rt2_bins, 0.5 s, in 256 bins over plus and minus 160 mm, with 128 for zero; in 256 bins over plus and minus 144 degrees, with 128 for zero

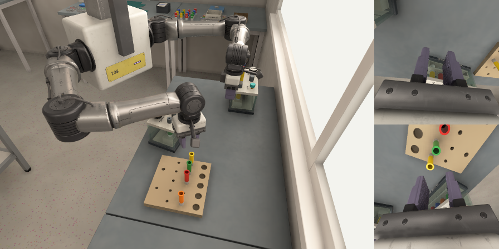R 567 -114 177, -1 0 -100, -46 -89 1, 32. L 520 196 188, 0 0 -100, 48 -88 0, 26. Base. Camera 928 -518 739, -50 55 -67, 74 68 1

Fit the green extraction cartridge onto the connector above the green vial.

0 140 119 81 128 128 115 168 128 128 128 128 128 128 183 128 128 128
